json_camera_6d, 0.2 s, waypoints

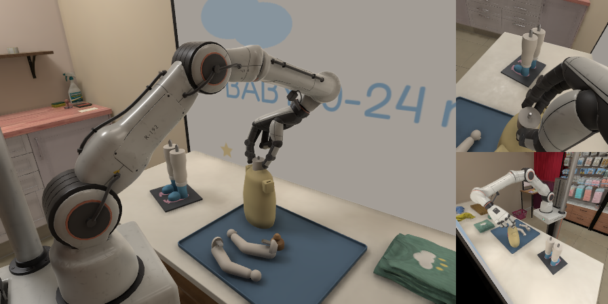R 101 26 969, -26 96 8, -69 -24 69, 32, tips 22 39 177, 34 91 178, 8 93 178, -14 57 87, -30 57 79. Base. Camera 618, -6 -93 -37
{"arm": {"position": [0.101, 0.026, 0.969], "rotation": [-0.679, -0.123, -0.723, -0.686, -0.242, 0.686], "gripper": 0.032, "thumb": [0.022, 0.039, 0.177], "index": [0.034, 0.091, 0.178], "middle": [0.008, 0.093, 0.178], "ring": [-0.014, 0.057, 0.087], "little": [-0.030, 0.057, 0.079]}, "base": [0.000, 0.000, 0.000]}

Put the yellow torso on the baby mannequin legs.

{"arm": {"position": [0.101, 0.026, 0.969], "rotation": [-0.680, -0.123, -0.723, -0.686, -0.240, 0.686], "gripper": 0.017, "thumb": [0.025, 0.069, 0.167], "index": [0.031, 0.074, 0.173], "middle": [0.008, 0.077, 0.172], "ring": [-0.014, 0.058, 0.083], "little": [-0.030, 0.058, 0.076]}, "base": [0.000, 0.000, 0.000]}
